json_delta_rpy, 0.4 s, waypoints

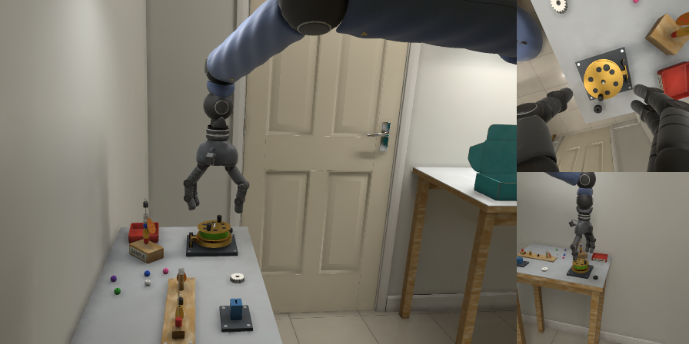R 659 -740 123, 0 0 -100, 82 -57 0, 103, tips 0 -64 176, 15 62 178, -15 62 178. Base. Camera 1007 336 505, -39 -89 -25, -92 39 5

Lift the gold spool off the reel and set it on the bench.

{"arm": {"position": {"x": 7.0, "y": 7.5, "z": -39.6}, "rotation": {"roll": 0.1, "pitch": 0.0, "yaw": 0.2}, "thumb": {"thumb_x": 0.0, "thumb_y": -0.8, "thumb_z": 0.1}, "index": {"index_x": 0.0, "index_y": 0.6, "index_z": -0.2}, "middle": {"middle_x": 0.0, "middle_y": 0.4, "middle_z": 0.0}}}
